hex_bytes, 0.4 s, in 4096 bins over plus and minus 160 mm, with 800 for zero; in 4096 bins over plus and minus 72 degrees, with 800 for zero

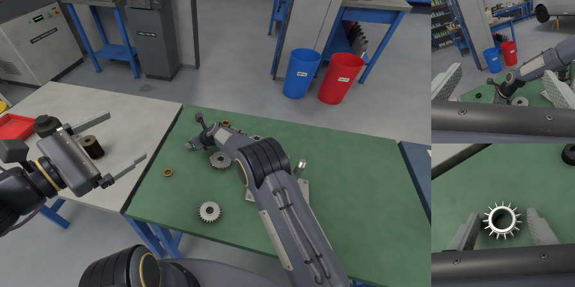R -92 682 611, -48 72 50, 72 0 69, 63. L -189 307 289, 66 7 75, 70 30 -65, 110. Base. Camera 700, 0 75 66, 100 0 0

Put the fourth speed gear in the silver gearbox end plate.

8057F9809800800800CA7800800800800800800000800800800
